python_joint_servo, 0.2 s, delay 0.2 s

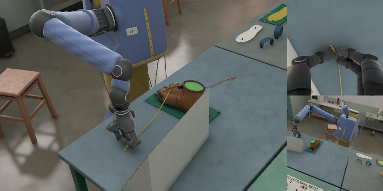R joints 127 40 -137 83 -72 32 -64, 848 -453 812, -3 4 -100, -98 -18 2, 7, tips 0 -16 158, 15 14 160, -15 14 160. Torso joints 406. Base. Camera 1942 -880 1911, -73 35 -59, 49 87 -9
arm.servo_j([2.222, 0.706, -2.398, 1.457, -1.264, 0.559, -1.125])
arm.gripper.move(0.007)
arm.move_thumb(0.000, -0.016, 0.158)
arm.move_index(0.015, 0.014, 0.160)
arm.move_middle(-0.015, 0.014, 0.160)
torso.move(0.406)
base.move(0.000, 0.000, 0.000)

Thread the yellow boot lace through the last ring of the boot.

arm.servo_j([2.210, 0.712, -2.396, 1.463, -1.253, 0.547, -1.120])
arm.move_middle(-0.015, 0.013, 0.160)
